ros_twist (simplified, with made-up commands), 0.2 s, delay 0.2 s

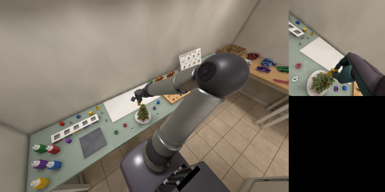R 425 -115 283, 0 0 -100, 100 2 0, 0, tips 16 38 124, 17 55 125, 7 45 63, -10 43 56, -22 42 51. Base. Camera 6 110 889, 55 -36 -76, -55 -84 0

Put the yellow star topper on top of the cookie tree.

twist: {linear: {x: 0.001, y: -0.008, z: -0.004}, angular: {x: 0.00, y: 0.00, z: 0.00}}
gripper: {position: 0.000}
thumb: {thumb_x: 0.000, thumb_y: 0.000, thumb_z: 0.000}
index: {index_x: 0.000, index_y: 0.000, index_z: 0.000}
middle: {middle_x: 0.000, middle_y: 0.000, middle_z: 0.000}
ring: {ring_x: 0.000, ring_y: 0.000, ring_z: 0.000}
little: {little_x: 0.000, little_y: 0.000, little_z: 0.000}
cmd_vel: {linear: {x: 0.000, y: 0.000}, angular: {z: 0.00}}
